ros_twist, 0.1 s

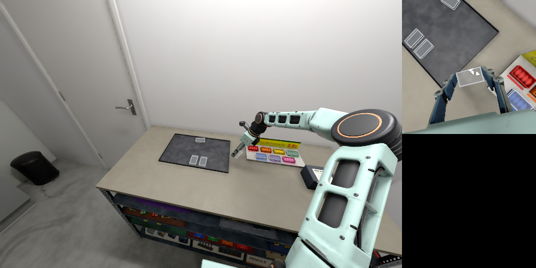R 640 42 85, 18 29 -94, 85 -52 0, 71. Base. Camera 5 151 666, 79 15 -60, 18 -98 0

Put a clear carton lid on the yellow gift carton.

twist: {linear: {x: 0.108, y: -0.282, z: -0.002}, angular: {x: 0.03, y: 0.00, z: -0.98}}
gripper: {position: 0.069}
cmd_vel: {linear: {x: 0.000, y: 0.000}, angular: {z: 0.00}}
